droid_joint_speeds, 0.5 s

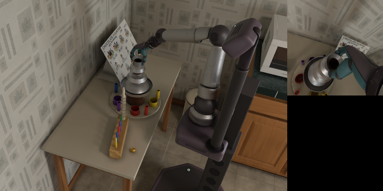R joints 69 15 50 105 5 29 -15, 528 -149 327, 5 12 -99, 98 -18 3, 55, tips 15 10 124, 24 83 125, 6 78 126, -10 42 56, -22 42 51. Torso joints 679. Base. Camera -116 1192 1398, 30 -68 -67, -89 -46 7

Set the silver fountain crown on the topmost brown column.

[0.00, 0.00, 0.00, 0.00, 0.00, 0.00, 0.00, 0.09, -0.002, -0.058, 0.001, 0.002, 0.046, 0.001, 0.000, 0.060, 0.003, 0.001, -0.002, 0.007, 0.001, -0.002, 0.006, 0.000, 0.000, 0.000, 0.000]
